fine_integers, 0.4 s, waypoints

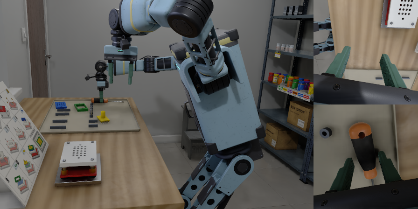R 567 -498 27, -1 0 -100, 17 -98 -1, 46. L 381 245 295, 1 0 -100, 100 -1 1, 56. Base. Camera 288 1273 491, -4 -96 -26, -100 3 5
56667,-49824,2732,-31248,-2722,187,4557,38108,24530,29482,22332,22043,102,5551,0,0,0

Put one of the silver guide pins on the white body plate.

56778,-45655,8534,-31247,-2734,169,4358,38068,24604,29477,22326,22039,99,5551,-2,3,1
